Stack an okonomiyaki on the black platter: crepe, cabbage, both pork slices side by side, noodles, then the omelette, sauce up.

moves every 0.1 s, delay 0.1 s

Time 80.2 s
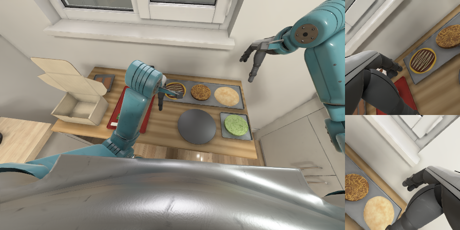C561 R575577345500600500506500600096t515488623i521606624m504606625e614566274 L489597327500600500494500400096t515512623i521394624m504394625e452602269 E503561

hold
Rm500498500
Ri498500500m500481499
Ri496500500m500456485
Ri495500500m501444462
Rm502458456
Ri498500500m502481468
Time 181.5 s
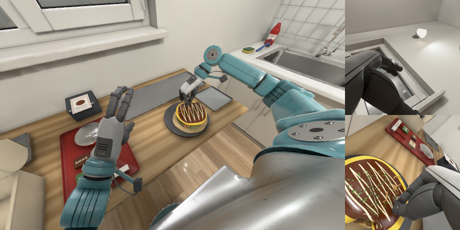C549 R518595352500600500409500459000t515540625i518549625m507544563e592560321 L470558305510520597486597482096t515512623i521394624m504394625e440613198 E466549

R500497500t501512496i501490496
R500489500t501503498i499499499m500500503
R502479501t500491499i498512500m500500507
R505469502t500485500i498518500m500499510
R508463503t500487500
R510459504m500499504
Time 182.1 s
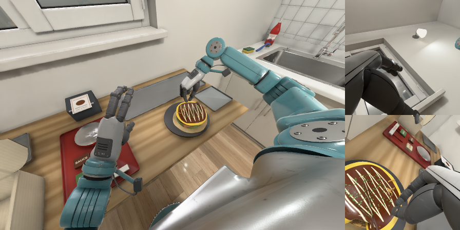C549 R519587352500600500409500459002t515533624i516558625m507544570e592558322 L470558305510520597486597482096t515512623i521394624m504394625e440613198 E466549

R512457505m500500502
R512456505
R512457505
R512457505
R511464505e495481506
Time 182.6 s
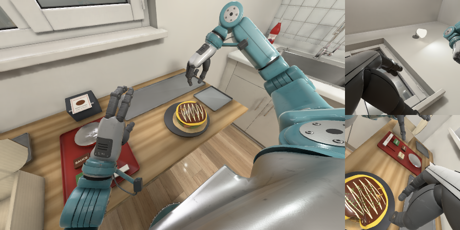C549 R525564355500600500409500459015t515526624i515568625m507544574e589551326 L470558305510520597486597482096t515512623i521394624m504394625e440613198 E466549

R506480502
hold
hold
hold
R495513494t500502500i500499500
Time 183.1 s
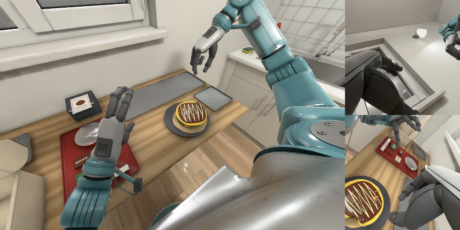C549 R528555356500600500409500459015t515526624i515568625m507544574e588546327 L470558305510520597486597482096t515512623i521394624m504394625e440613198 E466549

R490526488t500505500i500495500
R489532485
R489531485t500504500i500495500
R488531484t500503500i500495500
R488531484t500503500i500495500
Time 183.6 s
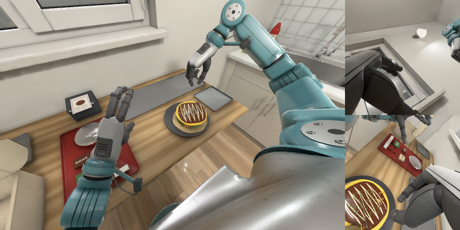C549 R524567350500600500409500459008t515530624i515563625m507544574e593550324 L470558305510520597486597482096t515512623i521394624m504394625e440613198 E466549

R489531484t500503500i501495500
R489531485t500504500i501495500
R490529487i501495500
R492527490t500504500i500495500
R495522493t500504500i500495500
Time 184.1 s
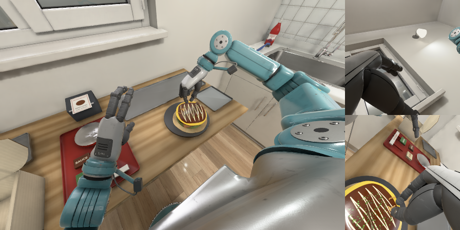C549 R518583342500600500409500459000t515535624i516556626m507544574e596554320 L470558305510520597486597482096t515512623i521394624m504394625e440613198 E466549

R498518497t500504500
R499514499t500504500i501497499
R500512500t500504500
R500512500t500501500i500498500
R501511501t500503499i500494499m500500498
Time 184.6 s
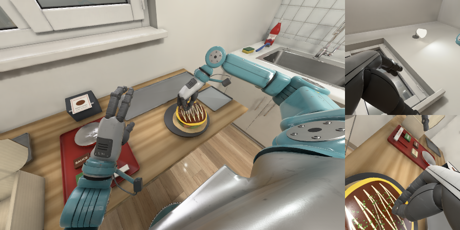C549 R516592340500600500409500459000t515540625i517552626m507544574e597556319 L470558305510520597486597482096t515512623i521394624m504394625e440613198 E466549

R504506503m500500497
R507502505t500505498i501492498m500500497
R508500507t501510497i502489496m500500497
R508500507t501512496i502488495m500500497
R508500507m500500497
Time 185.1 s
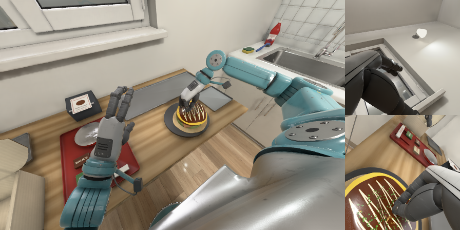C549 R519595342500600500409500459000t515540624i517550625m507544571e598556318 L470558305510520597486597482096t515512623i521394624m504394625e440613198 E466549

R508500506m500500497
R508501506m500500497
R508501507m500500497
R508501507m500500497
R508500506m500500497
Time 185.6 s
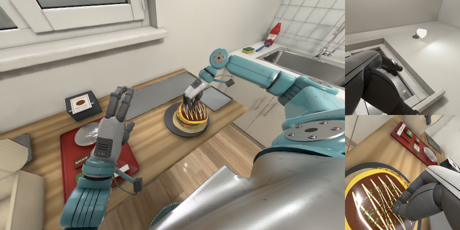C549 R523595346500600500409500459000t515540624i517550625m507544566e600555317 L470558305510520597486597482096t515512623i521394624m504394625e440613198 E466549

R505500504m500501498
Rm500501498
hold
hold
hold
hold
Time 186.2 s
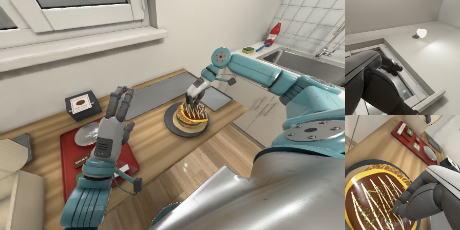C549 R525595347500600500409500459000t515540624i517550625m507545563e600554317 L470558305510520597486597482096t515512623i521394624m504394625e440613198 E466549

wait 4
R503500502
R506500504
R507500505
R506501504
R504501502
hold
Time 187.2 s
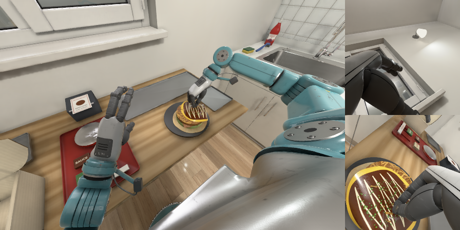C549 R527595349500600500409500459000t515540624i517550625m507545563e601553317 L470558305510520597486597482096t515512623i521394624m504394625e440613198 E466549

R500500500
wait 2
R497500498
R494500496
R492500494
R492500494i502489496
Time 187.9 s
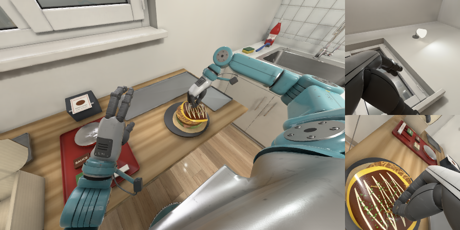C549 R526595348500600500409500459000t515540624i517550625m507545563e601554317 L470558305510520597486597482096t515512623i521394624m504394625e440613198 E466549

R492500494
R492500494
R492500494
R492501495i502488495
R492501495e498499502
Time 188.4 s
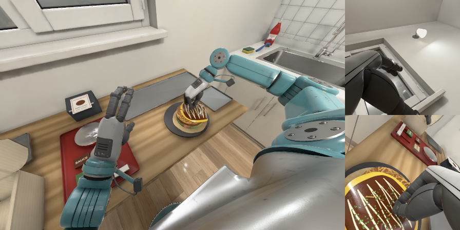C549 R522595345500600500409500459000t515540624i517549625m507545563e600555317 L470558305510520597486597482096t515512623i521394624m504394625e440613198 E466549

R492501494e498499502
R493500494
R492500494
R492500494
R493500495
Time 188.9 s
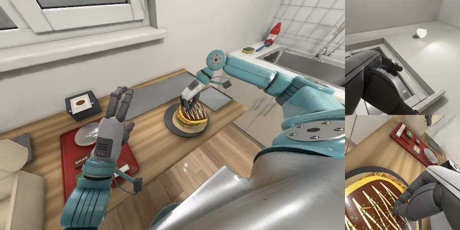C549 R518595342500600500409500459000t515540624i517549625m507545563e598555318 L470558305510520597486597482096t515512623i521394624m504394625e440613198 E466549

R496500497
hold
hold
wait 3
R497502499
R495502498
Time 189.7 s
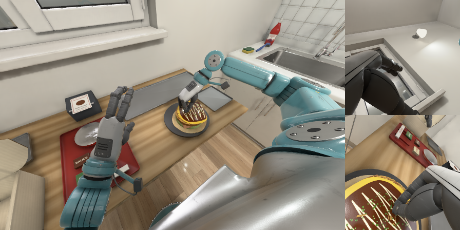C549 R516595341500600500409500459000t515540624i517549625m507545563e597556319 L470558305510520597486597482096t515512623i521394624m504394625e440613198 E466549

R493502497
R493501497
R493501497
R493500497
R493500497
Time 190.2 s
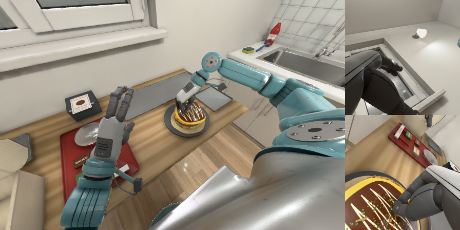C549 R513596339500600500409500459000t515540624i517549625m507545563e595558320 L470558305510520597486597482096t515512623i521394624m504394625e440613198 E466549

R493501498
R495501499
hold
R500500500
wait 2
R500492500
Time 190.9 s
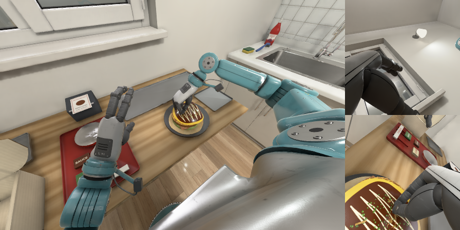C549 R511596339500600500409500459000t515540624i517549625m507545563e594559321 L470558305510520597486597482096t515512623i521394624m504394625e440613198 E466549

R500482500
R501476501
R504473503
R511469509
R517466514i502490496
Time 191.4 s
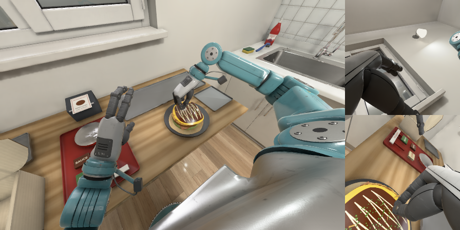C549 R511587339500600500409500459000t515540624i517549625m507545563e593557322 L470558305510520597486597482096t515512623i521394624m504394625e440613198 E466549

R521465517
R523464519
R523464519t501508498i501493498m500501499
R523464519t501504499i500497499m500500501
R523465519i500497499m500499503
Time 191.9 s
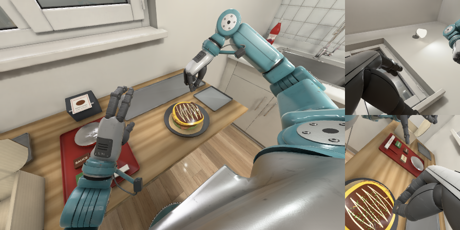C549 R522568348500600500409500459000t515540624i518550625m507545562e593551323 L470558305510520597486597482096t515512623i521394624m504394625e440613198 E466549

R522467518t500503499m500499504
R514479511i501497499m500499504
R504492504
Rt501503498
hold
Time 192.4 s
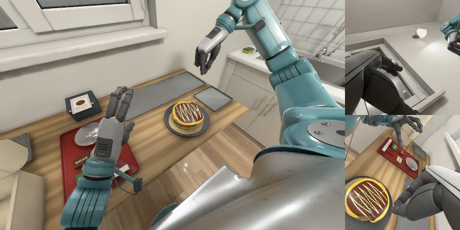C549 R531555355500600499409500459000t515540624i517551626m507544567e590547326 L470558305510520597486597482096t515512623i521394624m504394625e440613198 E466549

Rm500500501
R503499503t500500499i500501500
R507497508t500487501i498515502m500500503e500494501
R510495511t500472501i498529501m500500505e500492501
R511494512t500469501i498529500m500500506e500491501
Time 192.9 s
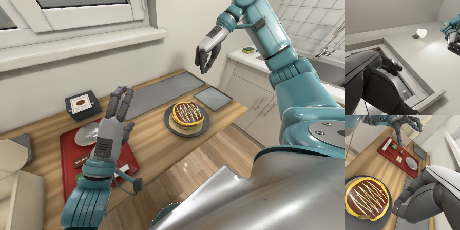C549 R532554356500600500409500459000t515537624i517554626m507544569e590546326 L470558305510520597486597482096t515512623i521394624m504394625e440613198 E466549

R511494512i499522498m500500502e498492502
R511494513t500490499m500500502e498491502
R510494513e497492502
R511494513e496492503
R508496509t500501500i500499500e497492503
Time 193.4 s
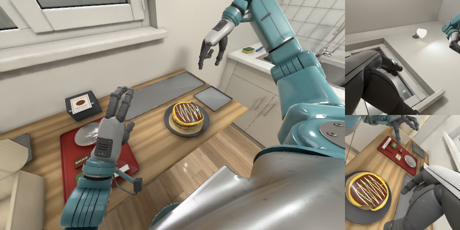C549 R537551363500600499409500459042t515508624i515586625m507543574e589541327 L470558305510520597486597482096t515512623i521394624m504394625e440613198 E466549

R504498505i500499500
R501499501
hold
hold
hold
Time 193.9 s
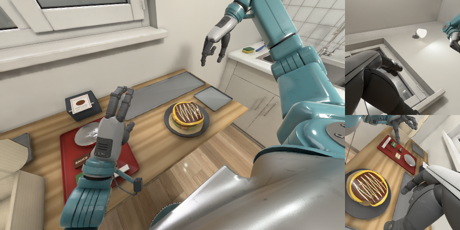C549 R540550365500600500409500459041t515509624i515585625m507543574e588540327 L470558305510520597486597482096t515512623i521394624m504394625e440613198 E466549

Rt500499500
hold
hold
hold
hold
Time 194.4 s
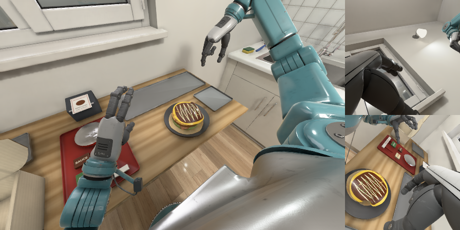C549 R540550365500600500409500459041t515508624i515585625m507543574e588540327 L470558305510520597486597482096t515512623i521394624m504394625e440613198 E466549

hold
hold
hold
hold
hold
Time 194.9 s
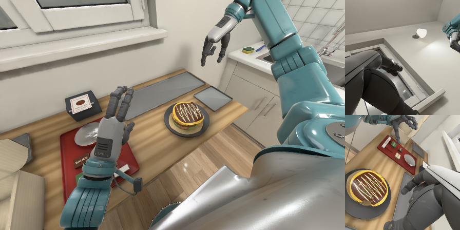C549 R540550365500600500409500459041t515508624i515585625m507543574e588540327 L470558305510520597486597482096t515512623i521394624m504394625e440613198 E466549

done
